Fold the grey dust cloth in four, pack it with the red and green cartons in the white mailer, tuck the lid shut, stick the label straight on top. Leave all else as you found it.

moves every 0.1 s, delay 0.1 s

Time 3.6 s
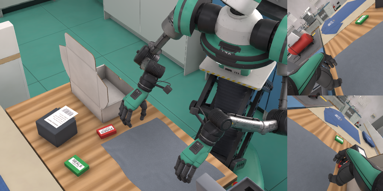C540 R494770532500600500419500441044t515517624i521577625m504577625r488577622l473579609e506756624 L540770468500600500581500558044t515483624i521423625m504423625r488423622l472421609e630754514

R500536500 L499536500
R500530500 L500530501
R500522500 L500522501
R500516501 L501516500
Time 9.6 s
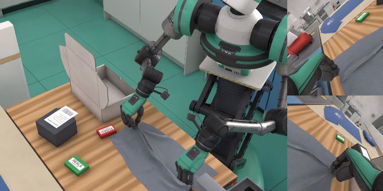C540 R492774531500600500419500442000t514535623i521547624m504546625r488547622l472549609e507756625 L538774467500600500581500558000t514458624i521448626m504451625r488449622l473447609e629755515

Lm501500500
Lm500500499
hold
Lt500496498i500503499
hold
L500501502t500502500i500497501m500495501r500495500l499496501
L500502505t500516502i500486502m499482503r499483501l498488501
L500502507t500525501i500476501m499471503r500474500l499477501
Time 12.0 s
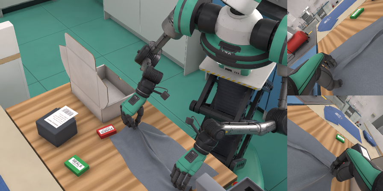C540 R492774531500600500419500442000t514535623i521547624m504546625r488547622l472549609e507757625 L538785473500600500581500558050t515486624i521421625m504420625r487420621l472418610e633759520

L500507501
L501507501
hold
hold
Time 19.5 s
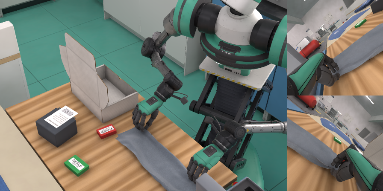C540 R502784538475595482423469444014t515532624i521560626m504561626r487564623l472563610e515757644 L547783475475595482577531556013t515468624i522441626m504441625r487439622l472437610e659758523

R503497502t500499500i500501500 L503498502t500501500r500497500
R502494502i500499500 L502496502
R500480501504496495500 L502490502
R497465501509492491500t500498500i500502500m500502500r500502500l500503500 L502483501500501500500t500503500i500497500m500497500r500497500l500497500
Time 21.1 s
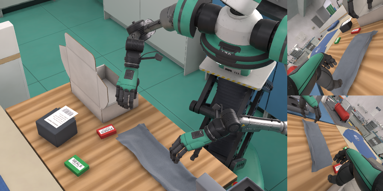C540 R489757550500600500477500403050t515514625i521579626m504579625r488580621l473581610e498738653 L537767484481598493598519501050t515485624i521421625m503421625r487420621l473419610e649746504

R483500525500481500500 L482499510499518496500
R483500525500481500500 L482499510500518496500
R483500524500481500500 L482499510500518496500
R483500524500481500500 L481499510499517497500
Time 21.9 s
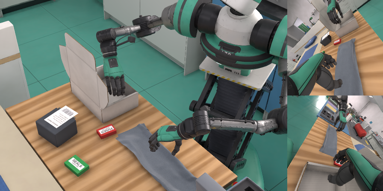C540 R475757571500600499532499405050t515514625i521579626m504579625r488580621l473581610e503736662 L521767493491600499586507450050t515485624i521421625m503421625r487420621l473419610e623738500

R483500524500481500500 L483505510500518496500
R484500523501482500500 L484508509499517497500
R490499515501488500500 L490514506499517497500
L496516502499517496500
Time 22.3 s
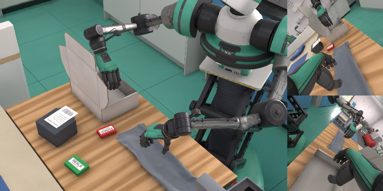C540 R468757582500600499557499418050t515514625i521579626m504579625r488580621l473581610e501734662 L514769497497600500571503429050t515485624i521421625m503421625r487420621l473419610e609732502

L500511500499511498500
hold
L500500500500500500500
hold
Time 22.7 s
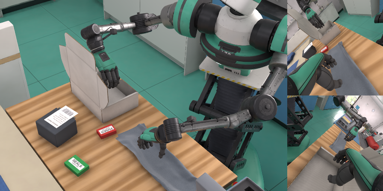C540 R467757583500600500560500420050t515514625i521579626m504579625r488580621l473581610e500733661 L513773497500600500558500419050t515485624i521421625m503421625r487420621l473419610e602729505

hold
L505511504
L510522507
L508527506
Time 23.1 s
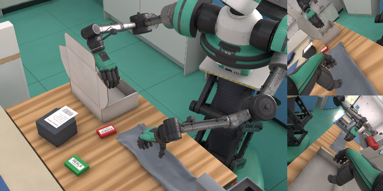C540 R467757583500600500560500420050t515514625i521579626m504579625r488580621l473581610e500733661 L514775498500600500558500419050t515485624i521421625m503421625r487420621l473419610e602730505

L503524502
L500519501
L500513500
L500509500
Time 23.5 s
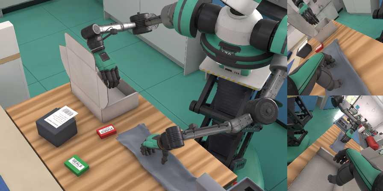C540 R467757583500600500560500420050t515514625i521579626m504579625r488580621l473581610e500733661 L516785499500600500558500419050t515485624i521421625m503421625r487420621l473419610e604735507

L500506500
hold
Lm501499501
L501507500
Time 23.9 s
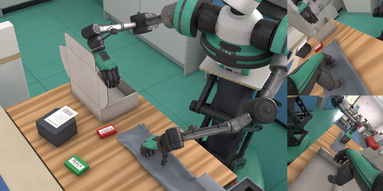C540 R467757583500600500560500420050t515514625i521579626m504579625r488580621l473581610e500733661 L516786500500600500558500419050t515486624i521421625m504421625r487420621l473419610e604735507

hold
Lt499499501i500500501
Lt499497501i500502501m500502501r500503500l500501500
Lt500495500i500505500m500505500r500505500l500503500
Li500506500
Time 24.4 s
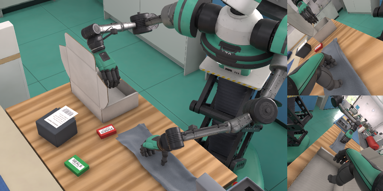C540 R467757583500600500560500420050t515514625i521579626m504579625r488580621l473581610e500733661 L516786500500600499558500419049t515486625i521422626m504422626r487421621l473419610e604735507

Lm500505500r500505500l500503500
Lt500495500i500506500m500505500r500505500l500504500
L501507499t500495500i500506500m500505500r500505500
Lt500495500i500506500m500505500r500505500l500504500
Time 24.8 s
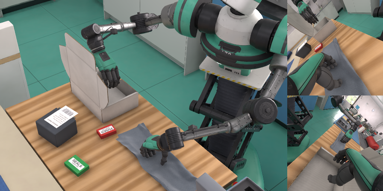C540 R467757583500600500560500420050t515514625i521579626m504579625r488580621l473581610e500733661 L515786500500600500558500419042t515485624i521427626m504428625r487428621l473424610e604735507

Lt500494500i500506500m500505500r500505500l500504500
Li500507500m500505500r500505500l500504500
Lt500494500i500507500m500505500r500505500l500504500
Lt500494500i500507500m500505500r500505500l500505500
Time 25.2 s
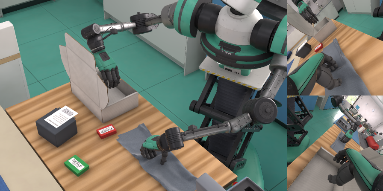C540 R467757583500600500560500420050t515514625i521579626m504579625r488580621l473581610e500733661 L515786500500600500558500419034t515482625i521432626m504434625r487434621l472428610e604735507

Lt500493500i500507499m500505500r500505500l500505500
Lt500493500i500508499m500505500r500505500l500505500
Lt500493500i500507500m500505500r500505500l500506500
Lt500497500i500505500m500505500r500505500l500506500
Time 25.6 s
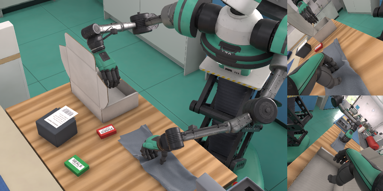C540 R467757583500600500560500420050t515514625i521579626m504579625r488580621l473581610e500733661 L516786499500600499558500419023t515478625i521440625m504441625r487440622l472435610e604735507

Li500506500m500505500r500505500l500506500
Li500507500m500505500r500505500l500506500
Li500506500m500505500r500505500l500506500
Li500508498m500505500r500505500l500506500
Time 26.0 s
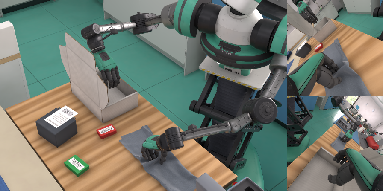C540 R467757583500600500560500420050t515514625i521579626m504579625r488580621l473581610e500733661 L515786500500600499558500419016t515478625i521446626m504447626r487447622l472442610e604735507

Lm500506500r500505500l500506500
Lt500489498m500501499r500504500l501506499
Lt502478495i499507497m500503498
Lt503468490i498512494m500505496
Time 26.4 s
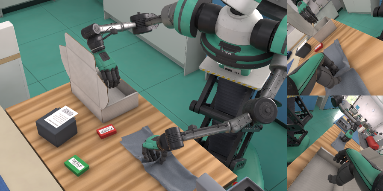C540 R467757583500600500560500420050t515514625i521579626m504579625r488580621l473581610e500733661 L516786499500600499558499419007t515475624i521453624m504451625r487452622l472450609e604735507

Lt504471490i498513494m500506497
hold
Lt503473489m501507497
Lt504472489i497514493
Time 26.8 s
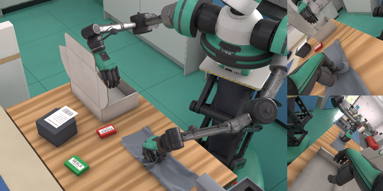C540 R467757583500600500560500420050t515514625i521579626m504579625r488580621l473581610e500733661 L516787499500600499558499419000t514467624i521454624m504453624r487453622l473451609e604735507

Lm501507497
L501505501
L501499501m501508497
L501492500t504471489i497514493
L503482499
L505475498e507493491
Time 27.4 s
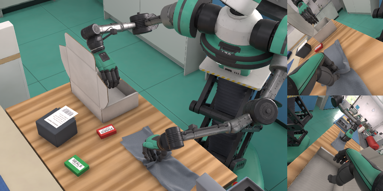C540 R467757583500600500560500420050t515514625i521579626m504579625r488580621l473581610e500733661 L516784499500600500558500419000t515466624i522453625m504454625r487453622l473451609e604735507

L507474497t503472488e508492490
L506475497
L506475497
L506476497
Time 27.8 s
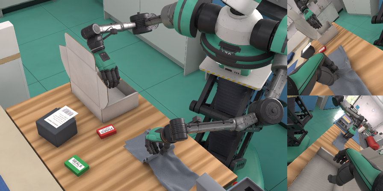C540 R467757583500600500560500420050t515514625i521579626m504579625r488580621l473581610e500733661 L519772498500600500558500419000t515466624i521453625m504453625r487453622l473451609e608732503

L504485498
hold
hold
hold
hold
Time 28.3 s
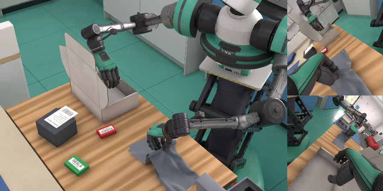C540 R467757583500600500560500420050t515514625i521579626m504579625r488580621l473581610e500733661 L520768498500600500558500419000t515466624i521453625m504453625r487453622l473451609e609731502

L506484497
L512468493
L515461491
L515462491500499500500
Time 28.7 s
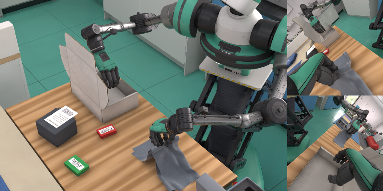C540 R467757583500600500560500420050t515514625i521579626m504579625r488580621l473581610e500733661 L523760496500600500558500419000t515466624i521453625m504453625r487453622l473451609e610729500

L514462491
L514464491500499499500
L516469487
L516477487
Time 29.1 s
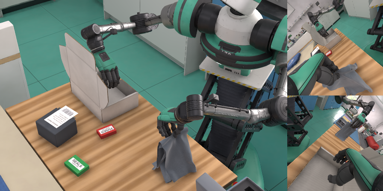C540 R467757583500600500560500420050t515514625i521579626m504579625r488580621l473581610e500733661 L529744492500600499560500420000t515466624i521453625m504453625r487453622l473451609e614724496

L506498498
L493519512
L483528523e495512507
L479525527500499500500e492510508
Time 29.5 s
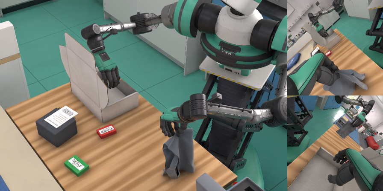C540 R467757583500600500560500420050t515514625i521579626m504579625r488580621l473581610e500733661 L529746493500600500560500420000t515466624i521453625m504453625r487453622l473451609e615724495

L478524530
L476523533
L475525534499500500500
L475527533497500499500
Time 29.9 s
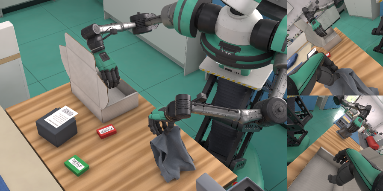C540 R467757583500600500560500420050t515514625i521579626m504579625r488580621l473581610e500733661 L518758508501600499560499420000t515466624i521453625m504453625r487453622l473451609e608730501

L475529533496500498500
L475531534496500498500
L476531535496500498500
L476531534496500498500e478495515
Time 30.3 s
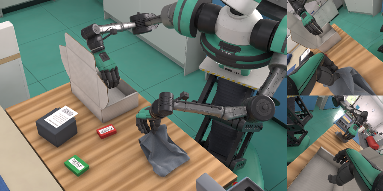C540 R467757583500600500560500420050t515514625i521579626m504579625r488580621l473581610e500733661 L509769520505600494560493420000t515466624i521453625m504453625r487453622l473451609e601732507

L478528530496500497500e478487511
L481524525496500498500e479485511
L485519521496500498500e481488512
L488514517497500498500e483489512
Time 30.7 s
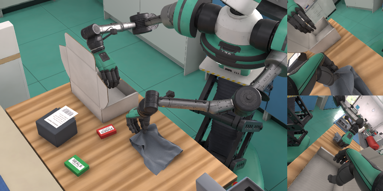C540 R467757583500600500560500420050t515514625i521579626m504579625r488580621l473581610e500733661 L500781532509599488559485421000t515466624i521452625m504453625r487453622l473451609e592728513

L492507511498500499500t503480492i499508496m501501497r500495500l499495501e489492507
L496500505t501495498i500493501m500490500r499486501l498487501e495493502
L498498503t500506500i500484501m500482500r499484500l499485501e498494499
L498497503t500510501i499483501r501489500l500485500e498495499
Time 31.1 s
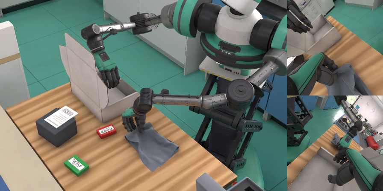C540 R467757583500600500560500420050t515514625i521579626m504579625r488580621l473581610e500733661 L497783536511598486559482421000t515463623i522448625m504447625r487444622l471443610e586724517

L498497503i499486500m500489501r501492499l502493499e498495499
L498497503t500505501i499494499m500496500l501495499e498494499
L498497502t500501500i500499499r500497500e498494500
L499495502e498494499
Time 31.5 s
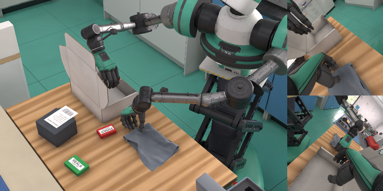C540 R467757583500600500560500420050t515514625i521579626m504579625r488580621l473581610e500733661 L496782537510598486559482421025t515473624i521433625m504434625r488433621l473431609e585721517

L500481500500499500500e501490493
R502500498 L503467497501496501500e506482484
R511500484 L507463488501491502500e515478474
R520499470 L512467480502486503500e523482470
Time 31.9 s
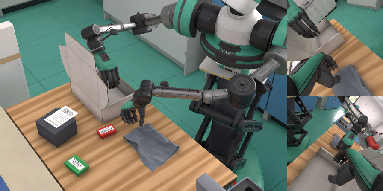C540 R468757582500600500560500420050t515514625i521579626m504579625r488580621l473581610e500733661 L497773536510599487563484424024t515473624i521433625m504434625r488433622l472431609e586717513

R525500463 L517476472503484503500
R526499461 L519482467503483504500
R526500462 L520488464502483503500
R526501463 L520491464502483503500
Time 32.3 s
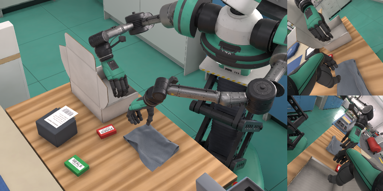C540 R478757567500600501560501420050t515514625i521579626m504579625r488580621l473581610e495730657 L504763524507599492580490441024t515473624i521433625m504434625r488433622l472431609e598712500

R526504463 L520492463502483504500
R525508462 L521492463502483504500
R524512463 L521492463502483503500
R524516464 L521493463502484503500
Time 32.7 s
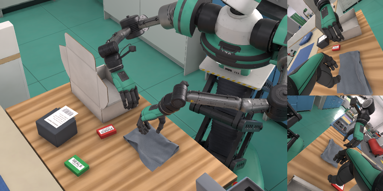C540 R488760551500600501560501420050t515514625i521579626m504579625r488580621l473581610e490729648 L512759509502600496593496462024t515473624i521433625m504434625r488433622l472431609e614712492

R523519465 L520492464502484504500
R522521466 L520492464502483504500
R522523467 L520492464502483503500
R520522469 L519493466502484503500
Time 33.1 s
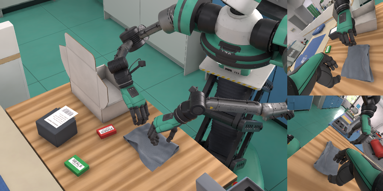C540 R498768536500600501560500420050t515514625i521579626m504579625r488580621l473581610e490738636 L521756493497600499599503486024t515473624i521433625m504434625r488433622l472431609e628712488

R513514480 L512495479501490502500
L505498493
L500499500
hold
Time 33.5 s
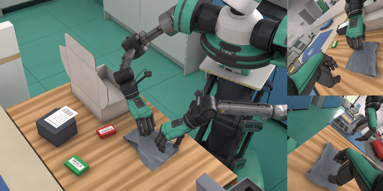C540 R502773529500600500560500420050t515514625i521579626m504579625r488580621l473581610e492742628 L525755486495600500600505498024t515473624i521433625m504434625r488433622l472431609e635711487

hold
hold
R493510506500499500500
R486521511
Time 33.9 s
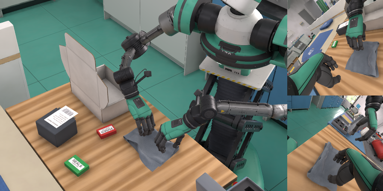C540 R502774529500600500560500420050t515514625i521579626m504579625r488580621l473581610e493742628 L525755486495600500600505498024t515473624i521433625m504434625r488433622l472431609e635711487

R488526509500499500500 L500500501
R496524504
R500519501
R501513500
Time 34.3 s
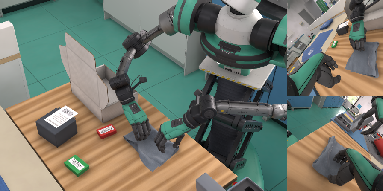C540 R498784533500600500561500421050t515514625i521579626m504579625r488580621l473581610e494743632 L525755486495600500600505498024t515473624i521433625m504434625r488433622l472431609e635711487

R500508500
R500507500
hold
Rm500501500
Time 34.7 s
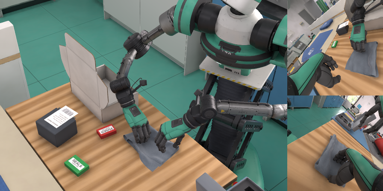C540 R498787533500600500561500421050t516514625i521579625m504579625r488580621l473581610e495744632 L525754486495600500600505498024t515473624i521433625m504434625r488433622l472431609e635711487

Rt500506500i500495500m500495500r500495500l500497500
hold
Ri500495500l500497500
Rt500505500i500494500m500495500r500496500l500497500
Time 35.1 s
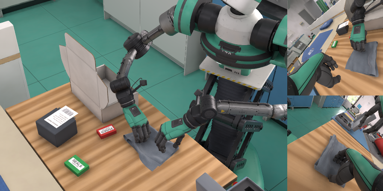C540 R498787532500600500561500421043t515517625i521575626m504575625r488576621l473579610e495744632 L525755486495600500600505498024t515473624i521433625m504434625r488433622l472431609e635711487

Rt500505500m500495500r500496500l500497500
Rt500505500i500494500r500496500l500497500
Rt500506500i500494500m500495500r500496500l500496500
Ri500494499m500495500r500496500
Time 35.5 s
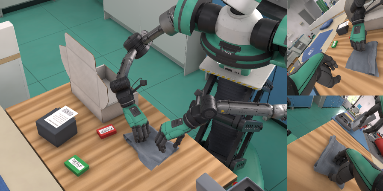C540 R498787532500600500561500421035t515520625i521571626m504570625r488572621l472575610e495744632 L525755486495600500600505498024t515473624i521433625m504434625r488433622l472431609e635711487

Rt500506499i500493499m500495500r500496500l500496500
Rt500506500i500494500m500495500r500496500l500496500
Rm500495500r500496500l500495500
Rt500505500i500496500m500495500r500496500l500495500
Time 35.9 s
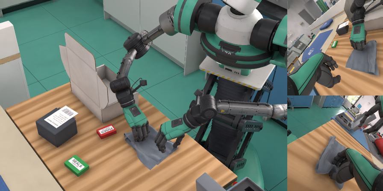C540 R498787532500600500561500421024t515526625i521564625m504564625r488566621l472570610e495744632 L525755486495600500600505498024t515473624i521433625m504434625r488433622l472431609e635711487

Rt500506500i500494500m500495500r500496500l500494500
Rt500506500i500494500m500495500r500496500l500494500
Rt500507500i500494500m500495500r500496500l500494500
Rt500507499i500493499m500495500r500496500l500494500
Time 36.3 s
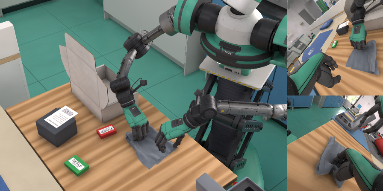C540 R498787532500600499561500421013t515531625i521560626m504558625r488561621l472563610e495744632 L525755486495600500600505498024t515473624i521433625m504434625r488433622l472431609e635711487

Rt500508499i500492499m500495500r500496500l500494500
Rt500507499i500498499m500495500r500496500l500494500
Rt500506500m500495500r500496500l500494500
Rt500502499m500494499r500496500l501494499
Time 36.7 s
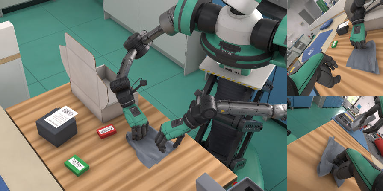C540 R498787532500600499561500421004t515535625i522556626m504553626r488556621l472555610e495744632 L525755486495600500600505498024t515473624i521433625m504434625r488433622l472431609e635711487

Rt501508498i499496499m500498499r500494500
Rt502519493i499489497m500495497r500492500l500497500
Rt503529488i499485495m501493496l500498500
Rt504531486i499484494m501492496
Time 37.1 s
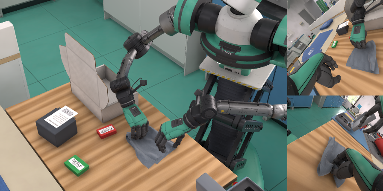C540 R498787533499600499561500421002t515537625i521554625m504552625r488549622l472550609e495744632 L525755486495600500600505498024t515473624i521433625m504434625r488433622l472431609e635711487

Rr500499500
Ri498485493
Rm500491496
hold
R500500501
R500494500
R500486501
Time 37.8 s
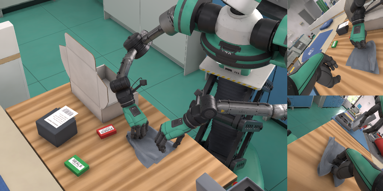C540 R498786533499600500561500421001t515537625i522553625m504553626r488548622l472549609e495744632 L525755486495600500600505498024t515473624i521433625m504434625r488433622l472431609e635711487

R500478504
R499474506
R499474507
R499480505
